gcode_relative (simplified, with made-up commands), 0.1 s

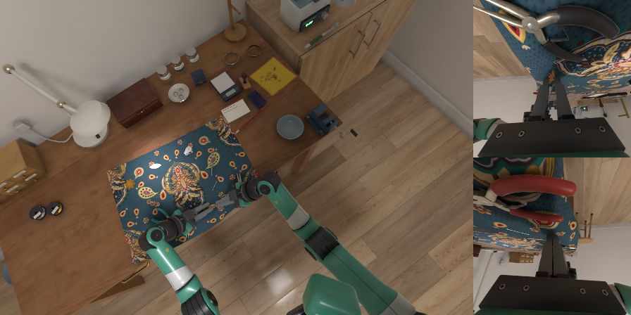R 545 78 766, 22 72 -65, -96 29 0, 0. L 553 122 766, 15 -68 -72, 98 21 1, 11. Base. Camera 360 3 1697, 32 -7 -95, -48 -87 -10

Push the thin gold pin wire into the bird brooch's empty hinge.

T2 G91 G1 X0.0 Y0.0 Z0.0 A0.0 B0.0 C0.0 S6.1
